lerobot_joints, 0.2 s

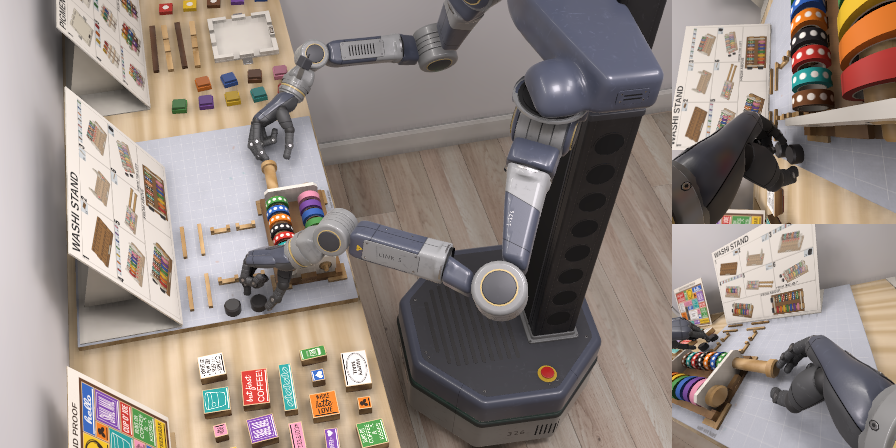R joints 56 29 -64 84 74 -53 11, 539 -98 47, -4 82 -58, 100 6 0, 30, tips 15 24 124, 24 69 125, 7 69 125, -10 40 66, -21 39 60. L joints 58 61 -89 87 42 -45 -20, 606 265 42, 39 37 -85, -69 73 0, 24, tips 15 -20 124, 15 -74 125, 6 -44 74, -10 -40 66, -21 -39 60. Torso joints 545. Base. Camera 578 1304 1476, -8 -64 -77, -99 14 -2
{"right_j1.pos": 55.6, "right_j2.pos": 28.9, "right_j3.pos": -63.6, "right_j4.pos": 84.4, "right_j5.pos": 73.8, "right_j6.pos": -53.4, "right_j7.pos": 11.0, "right_grip.pos": 31, "right_thumb_x.pos": 15.3, "right_thumb_y.pos": 24.2, "right_thumb_z.pos": 124.4, "right_index_x.pos": 24.0, "right_index_y.pos": 69.1, "right_index_z.pos": 125.4, "right_middle_x.pos": 6.7, "right_middle_y.pos": 69.1, "right_middle_z.pos": 124.9, "right_ring_x.pos": -9.7, "right_ring_y.pos": 40.5, "right_ring_z.pos": 65.8, "right_little_x.pos": -21.4, "right_little_y.pos": 39.0, "right_little_z.pos": 59.5, "left_j1.pos": 57.9, "left_j2.pos": 61.1, "left_j3.pos": -89.2, "left_j4.pos": 87.4, "left_j5.pos": 42.2, "left_j6.pos": -45.0, "left_j7.pos": -20.2, "left_grip.pos": 25, "left_thumb_x.pos": 15.2, "left_thumb_y.pos": -20.1, "left_thumb_z.pos": 124.0, "left_index_x.pos": 15.0, "left_index_y.pos": -73.6, "left_index_z.pos": 125.1, "left_middle_x.pos": 6.4, "left_middle_y.pos": -43.6, "left_middle_z.pos": 73.9, "left_ring_x.pos": -9.8, "left_ring_y.pos": -40.3, "left_ring_z.pos": 66.5, "left_little_x.pos": -21.4, "left_little_y.pos": -38.9, "left_little_z.pos": 60.1, "t1.pos": 544.6, "forward.pos": 0.0, "left.pos": 0.0, "turn_left.pos": 0.0}

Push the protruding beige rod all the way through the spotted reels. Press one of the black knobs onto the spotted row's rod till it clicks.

{"right_j1.pos": 52.5, "right_j2.pos": 27.8, "right_j3.pos": -64.2, "right_j4.pos": 85.5, "right_j5.pos": 70.3, "right_j6.pos": -50.8, "right_j7.pos": 14.6, "right_grip.pos": 31, "right_thumb_x.pos": 15.2, "right_thumb_y.pos": 23.9, "right_thumb_z.pos": 124.4, "right_index_x.pos": 24.2, "right_index_y.pos": 69.0, "right_index_z.pos": 125.4, "right_middle_x.pos": 6.7, "right_middle_y.pos": 69.2, "right_middle_z.pos": 124.9, "right_ring_x.pos": -9.7, "right_ring_y.pos": 40.5, "right_ring_z.pos": 65.9, "right_little_x.pos": -21.1, "right_little_y.pos": 39.0, "right_little_z.pos": 59.6, "left_j1.pos": 58.1, "left_j2.pos": 60.0, "left_j3.pos": -89.7, "left_j4.pos": 86.7, "left_j5.pos": 41.3, "left_j6.pos": -43.9, "left_j7.pos": -20.4, "left_grip.pos": 20, "left_thumb_x.pos": 15.2, "left_thumb_y.pos": -23.1, "left_thumb_z.pos": 124.0, "left_index_x.pos": 15.0, "left_index_y.pos": -69.5, "left_index_z.pos": 125.1, "left_middle_x.pos": 6.4, "left_middle_y.pos": -43.1, "left_middle_z.pos": 73.7, "left_ring_x.pos": -9.6, "left_ring_y.pos": -40.3, "left_ring_z.pos": 66.1, "left_little_x.pos": -21.0, "left_little_y.pos": -39.7, "left_little_z.pos": 59.6, "t1.pos": 544.6, "forward.pos": 0.2, "left.pos": 0.2, "turn_left.pos": 0.0}
